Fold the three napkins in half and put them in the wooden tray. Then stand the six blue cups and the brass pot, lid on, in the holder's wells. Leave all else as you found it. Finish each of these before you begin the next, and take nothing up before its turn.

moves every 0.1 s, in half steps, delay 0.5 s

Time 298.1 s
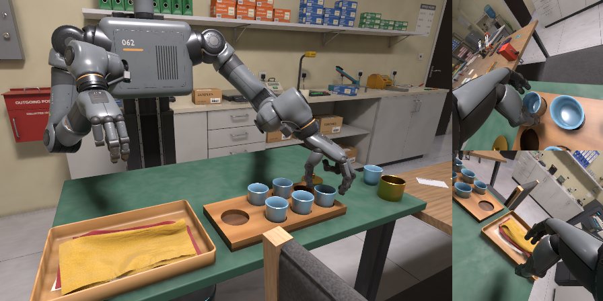C520 R434548393500600500556500417061t517508624i527585625m506586625r487540567e368560452 L561572403500600499406500535063t517493624i527413625m506413624r487460566e535538503

L557500544500478500500e511488521
L559500545500480500500
L560500547500480500500
L560500547502480499500
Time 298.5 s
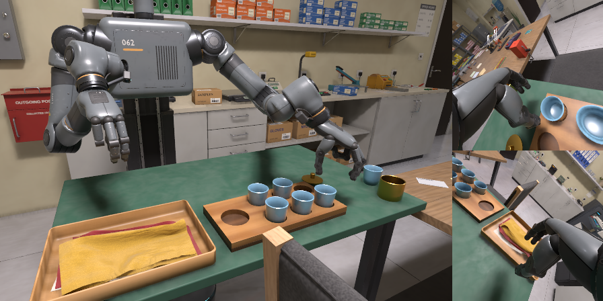C520 R434548393500600500556500417061t517508624i527585625m506586625r487540567e368560452 L571567411500600500403500523064t517494624i527412625m506412624r487460566e537536507

L559500545502482499500
L557502544500484500500
L557502544499486498500
L556500542499490498500
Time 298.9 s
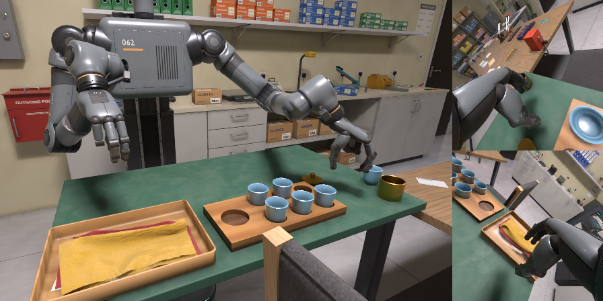C520 R434548393500600500556500417061t517508624i527585625m506586625r487540567e368560452 L584567421499600500400499508064t517494624i527412625m506412624r487460566e539534511

L553502541500494500500e509486518
L547508537500496500500e509486518
L541514533
L531520524
